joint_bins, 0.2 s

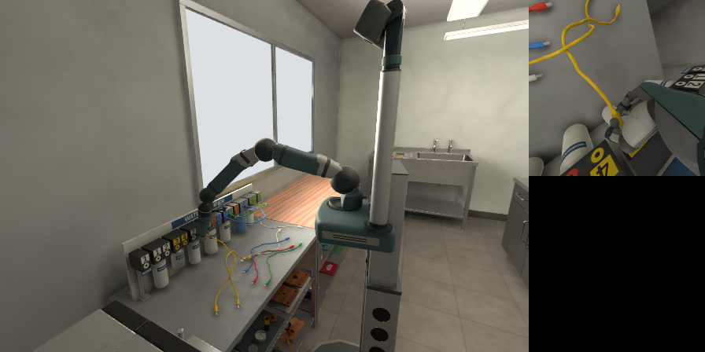R joints -8 63 70 31 -92, 714 52 173, 32 -56 -76, 3 81 -59, 2, tips 19 36 105, 19 59 107, 6 45 62. Torso joints 794. Base. Camera -1 1002 768, 36 -90 -25, -93 -37 -4

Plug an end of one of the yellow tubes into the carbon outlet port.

129 133 116 141 130 0 128 128 128 128 128 128 128 128 128 128 128 128 128
